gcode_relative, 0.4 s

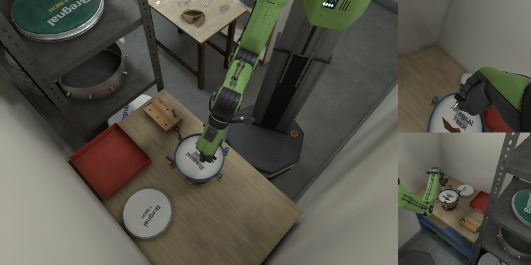R 580 -233 247, -4 2 -100, 96 -29 -4, 6, tips 15 37 124, 24 59 125, 7 57 125, -10 41 57. Base. Camera 935 -157 1116, -43 -15 -89, -33 95 0

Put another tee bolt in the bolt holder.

G91 G1 X-37.6 Y-63.0 Z-5.5 A0.1 B1.3 C-16.0 S0.0
M100 (ring) 0.0 1.7 -1.4
